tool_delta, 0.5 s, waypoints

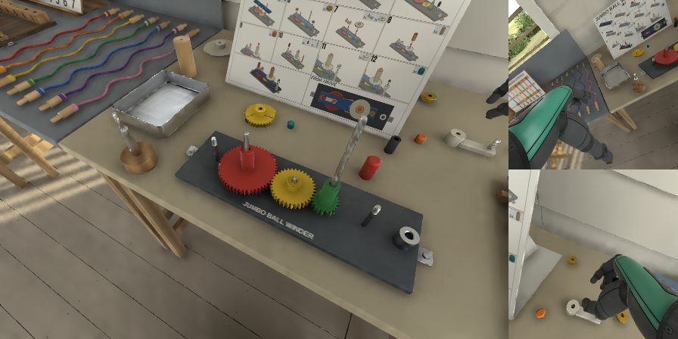R 434 269 355, -29 94 19, 51 -1 86, 18, tips 15 24 124, 15 70 125, 6 44 74, -10 40 66, -22 39 60. L -448 50 204, 9 100 -4, -44 1 -90, 96, tips 15 12 123, 21 -106 124, 4 -106 125, -13 -107 122, -28 -104 102. Base. Head 0 34. Camera 355, 0 79 61, 100 0 0

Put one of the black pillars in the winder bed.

R456559489486500541499t500500500i500500500m500499500r500500500l501501499 L500500500 B500500500
